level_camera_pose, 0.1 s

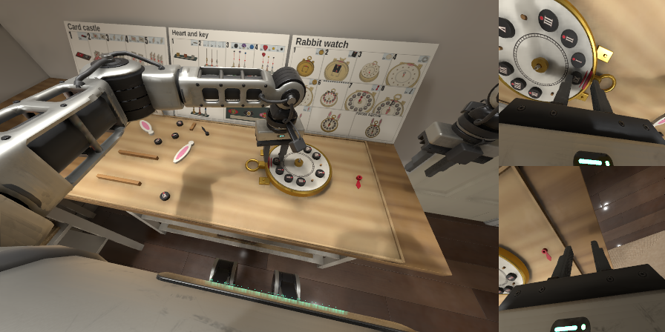R 444 349 252, 0 100 0, 93 0 -37, 35. L 72 377 316, 0 100 0, -100 0 -9, 35. Base. Head 10 53. Camera 439, 0 80 60, 100 0 0
R611587313500600500593500463035 L518594329500600500400500491035 B500500500 E500500

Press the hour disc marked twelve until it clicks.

L516596329500600500400500491035
